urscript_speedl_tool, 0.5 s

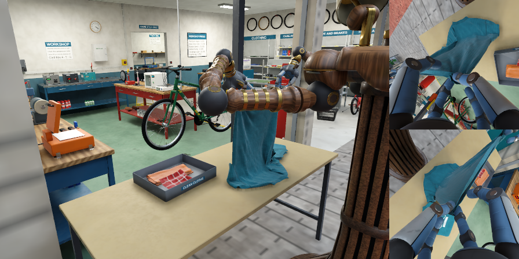R 555 268 1703, -47 82 -32, -64 -7 77, 0, tips 0 -10 181, 55 0 179, 2 8 183, -55 0 178. L 248 271 1430, 38 82 42, -28 54 -79, 0, tips 0 8 179, 55 0 179, 0 -12 179, -54 0 179. Base. Camera 789, -1 29 96, 100 3 0

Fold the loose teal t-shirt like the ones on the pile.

speedl(in_tool([0.084, -0.124, -0.125, 0.10, 0.16, 0.02]), a=5) # right
rq_move(255) # right
set_thumb([0.000, 0.000, 0.000]) # right
set_index([0.000, 0.000, 0.000]) # right
set_middle([0.000, 0.000, 0.000]) # right
set_ring([0.000, 0.000, 0.000]) # right
speedl(in_tool([0.145, -0.024, -0.128, 0.10, 0.17, -0.03]), a=5) # left
rq_move(254) # left
set_thumb([0.000, 0.000, 0.000]) # left
set_index([0.000, 0.000, 0.000]) # left
set_middle([0.000, 0.000, 0.000]) # left
set_ring([0.000, 0.000, 0.000]) # left
set_base([0.000, 0.000, 0.000])
